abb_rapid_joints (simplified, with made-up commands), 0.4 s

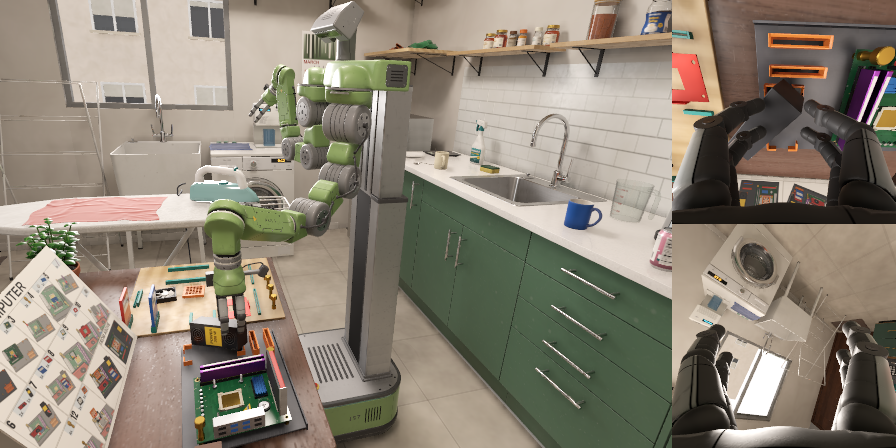R joints 72 -6 85 88 115 154 -5, 220 -632 1230, 24 -75 -62, 74 56 -39, 126, tips 18 -74 147, 18 74 147, -18 74 147, -18 -74 147. L joints 40 8 43 58 56 -142 -71, 445 505 836, 0 0 -100, -7 100 0, 43, tips 18 30 146, 18 -29 146, -18 -29 146, -18 29 146. Torso joints 675. Base. Camera 459 1343 1381, -28 -90 -34, -96 28 4
T_ROB_R: MoveAbsJ [72.4,-5.8,84.6,88.2,114.9,154.2,-4.8], v10, fine, tool0;
T_ROB_R: g_MoveTo 126.1;
T_ROB_R: Set_thumb [18.4,-73.9,146.6];
T_ROB_R: Set_index [18.4,74.1,147.0];
T_ROB_R: Set_middle [-18.4,73.7,146.7];
T_ROB_R: Set_ring [-18.4,-73.7,146.7];
T_ROB_L: MoveAbsJ [40.4,8.2,43.1,58.5,55.6,-141.7,-70.9], v10, fine, tool0;
T_ROB_L: g_MoveTo 42.6;
T_ROB_L: Set_thumb [18.2,29.6,146.5];
T_ROB_L: Set_index [18.4,-29.0,146.5];
T_ROB_L: Set_middle [-18.4,-29.2,146.4];
T_ROB_L: Set_ring [-18.4,29.0,146.2];
Set_torso [675.0];
Set_base [0.0,0.0,0.0];

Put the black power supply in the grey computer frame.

T_ROB_R: MoveAbsJ [72.4,-5.8,84.5,88.2,114.9,154.2,-4.8], v10, fine, tool0;
T_ROB_R: Set_thumb [18.4,-73.8,146.7];
T_ROB_R: Set_index [18.4,74.0,147.0];
T_ROB_R: Set_middle [-18.4,73.6,146.7];
T_ROB_R: Set_ring [-18.4,-73.6,146.7];
T_ROB_L: MoveAbsJ [40.3,7.5,46.3,57.5,57.7,-144.7,-68.5], v40, fine, tool0;
T_ROB_L: g_MoveTo 52.9;
T_ROB_L: Set_thumb [18.2,36.6,146.5];
T_ROB_L: Set_index [18.4,-37.3,146.5];
T_ROB_L: Set_middle [-18.4,-36.4,146.4];
T_ROB_L: Set_ring [-18.4,36.7,146.2];
Set_base [0.1,-0.2,0.0];
